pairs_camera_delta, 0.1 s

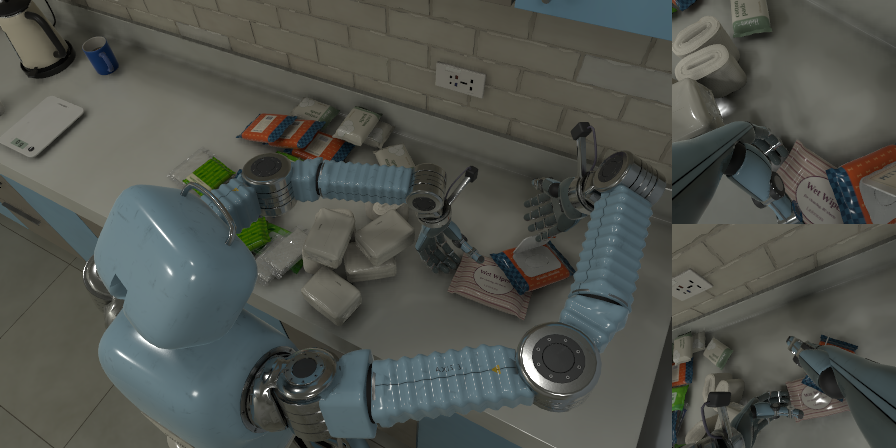R 308 -30 958, -90 18 39, 41 8 91, 54, tips 57 140 61, 29 204 87, 4 218 92, -20 206 88, -44 176 77. L 272 74 1109, 71 70 6, 20 -13 -97, 102, tips 16 -30 127, 25 -151 127, 7 -147 127, -11 -148 122, -28 -151 106. Camera 1048, -11 -57 -82

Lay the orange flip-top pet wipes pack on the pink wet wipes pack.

R: position x=+13 y=-5 z=+25 rotation rx=+0.9 ry=-0.6 rz=-6.8 grip=-1 thumb thumb_x=+0 thumb_y=+1 thumb_z=+0 index index_x=+0 index_y=+0 index_z=+0 middle middle_x=+0 middle_y=-1 middle_z=+1 ring ring_x=+0 ring_y=+0 ring_z=+0 little little_x=+0 little_y=+0 little_z=+0 | L: position x=-4 y=-1 z=-2 rotation rx=-0.1 ry=-0.2 rz=-0.3 grip=-1 thumb thumb_x=+0 thumb_y=+1 thumb_z=+0 index index_x=+0 index_y=+3 index_z=+1 middle middle_x=+0 middle_y=+0 middle_z=+0 ring ring_x=+0 ring_y=+0 ring_z=+0 little little_x=+0 little_y=+0 little_z=+0
